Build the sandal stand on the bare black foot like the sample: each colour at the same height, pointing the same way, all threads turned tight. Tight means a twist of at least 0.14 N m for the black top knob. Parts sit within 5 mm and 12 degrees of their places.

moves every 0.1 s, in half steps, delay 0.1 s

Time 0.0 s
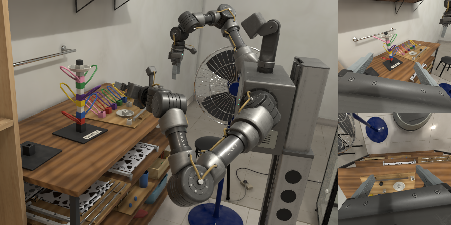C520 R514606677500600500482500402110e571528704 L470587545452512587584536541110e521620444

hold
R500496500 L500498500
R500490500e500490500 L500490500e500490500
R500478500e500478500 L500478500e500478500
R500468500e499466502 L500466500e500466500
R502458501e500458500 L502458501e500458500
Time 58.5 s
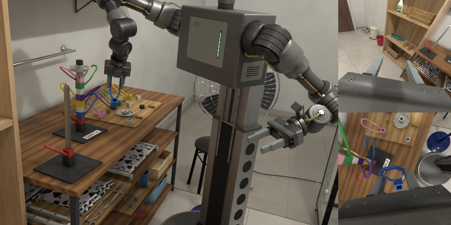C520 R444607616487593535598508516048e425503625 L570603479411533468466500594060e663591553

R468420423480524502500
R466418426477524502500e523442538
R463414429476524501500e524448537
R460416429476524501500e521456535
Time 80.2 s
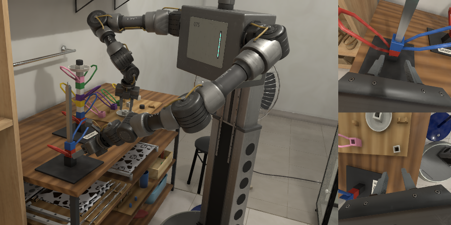C520 R455645646492597522600508497037e419545661 L421656545428560534541499591054e522586493

hold
hold
L500500500
L498502499
L497504498
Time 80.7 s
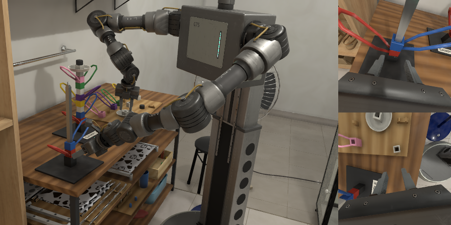C520 R455645646492597522600508497037e419545661 L421656545428560534542499591054e522586493

L498502499
hold
hold
hold
R503504528503496499500 L524488489502500504500
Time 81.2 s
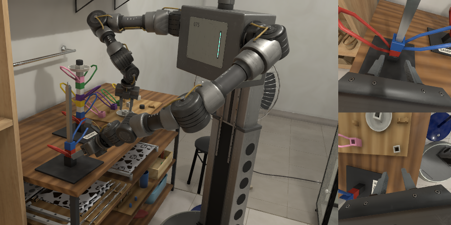C520 R455645646492597522600508497037e419545661 L421656545428560534542499591054e521586494

R505510560507490500500 L551474476505500508500
R508514588510486499500 L576462463505498510500
R509514601510484499500 L589454462506498513500
R511514609512484500500e546520617 L592454459506498516500
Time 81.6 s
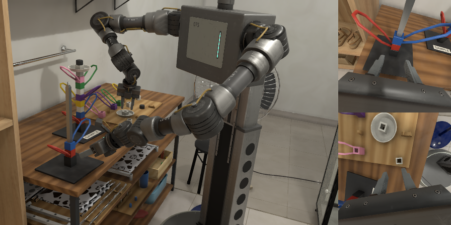C520 R455647659491596527600508505037e421547670 L432651539424555535541499591054e530586483

R509516612513484501500e558522620 L593454458506498516500
R510516615513484501500e571512623 L595452456506498516500
R510514611513482501500e578502619 L593452458506498516500
R513512610513482501500e585490611 L595454459507498514500
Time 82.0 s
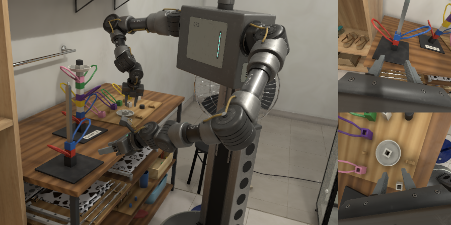C520 R457651682488593534598507517037e433550695 L451641531418545535539500592054e550586468

R514512611513482501500e590474605 L595452456506498516500
R512510612513482501500 L595452456506498516500
R512510612513482501500 L595452456506498516500
R510510611515482502500 L595452456506498516500
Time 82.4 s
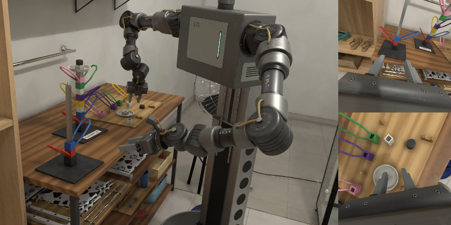C520 R460653704482590541595505530037e450546716 L470631522413535535538500593054e571583458

R510508611515482502500e547456537 L595450456506498516500
R511508609515482502500e527466522 L595452456506498516500
R508508610514482504500 L593452455506498516500
R507510609514480504500 L593454455506498516500
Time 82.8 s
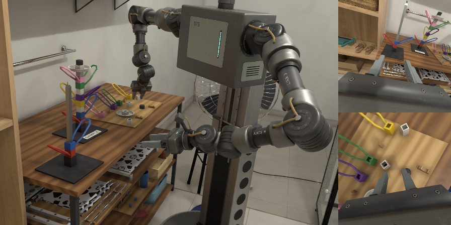C520 R462655728476584548591503541037e460537724 L490621513410525535536500593054e594577454

R509508608514480504500 L595452456506498516500
R510508604511480505500 L592454459506498516500
R509508598511482505500 L588454459505496515500
R507506578508486505500e495540492 L571462467503498514500
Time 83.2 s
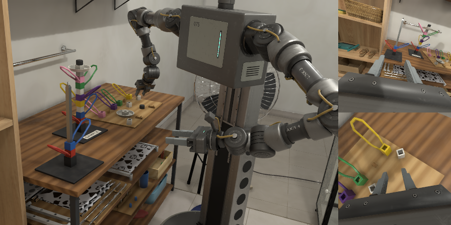C520 R464657750466578552584500554037e460540723 L509612504407514534534499594054e615567454

R505504555507490504500e506532499 L551474476504498509500
R504502531 L527486487
R502500511502498501500 L512494493501500503500
L501500498
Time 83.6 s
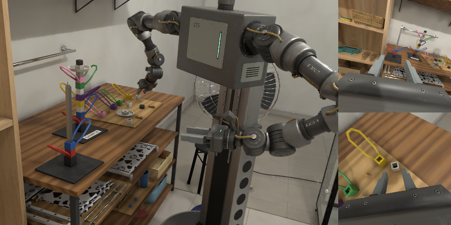C520 R465658760462575553581500559037e460546723 L518607500406508533533500594054e626559455

R500500500
hold
R498508506
R492522516
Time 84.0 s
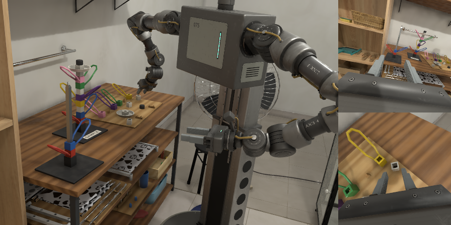C520 R465658760461575553581500559037e460547723 L518607500406508533533500594054e626559455

R485534524
R482538529
R484534525
R488524519
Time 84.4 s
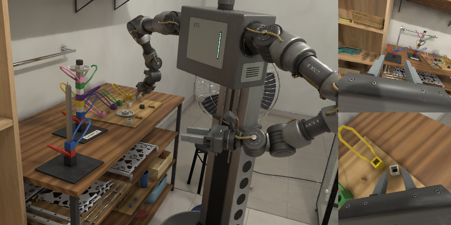C520 R462665765461575553581500559037e460552722 L518607500406508533533500594054e626559455

R494514510
hold
hold
R500500500
R500500500500500500463
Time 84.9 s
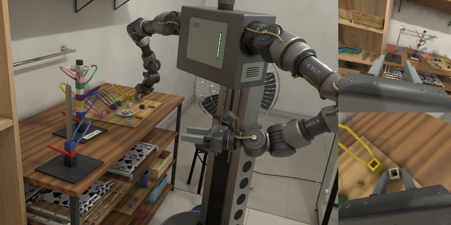C520 R461667767461575553581500559037e460555721 L518607500406508533533500594054e626559455

hold
hold
R500500500
hold
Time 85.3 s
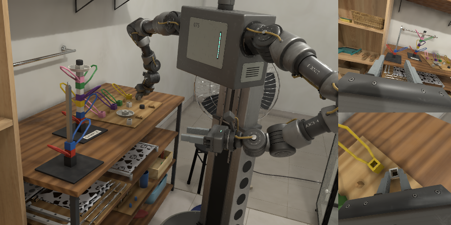C520 R461667767461575553581500559023e460555721 L518607500406508533533500594054e626559455

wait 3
R499470497
R496438491
R488424464499496497500
R477434428499492494500
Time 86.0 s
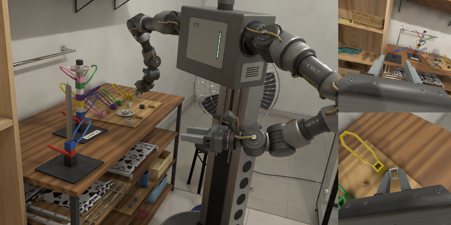C520 R460660766462575553581500559023e460549722 L518607500406508533533500594054e626559455

R470452402500490493500
R466472390498490492500
R464488385497488493500
R465494383497488493500
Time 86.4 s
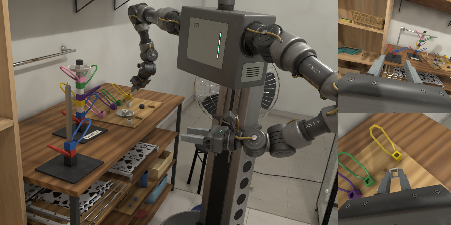C520 R454651746462578550577496564023e460534724 L518607500406508533533500594054e626560455

R467498381497486493500
R467500381495486492500
R468502380495486492500
R469502381495486492500
